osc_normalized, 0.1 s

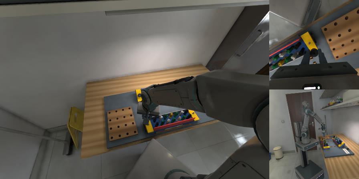R 220 307 113, 1 0 -100, -51 86 0, 27. Base. Head 40 50. Camera -18 200 670, 49 41 -77, 64 -77 0

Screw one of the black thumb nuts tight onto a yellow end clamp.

[-0.010, -0.038, 0.020, -0.002, 0.003, 0.131, 0.99, 0.000, 0.000, 0.000, 0.000, 0.000]
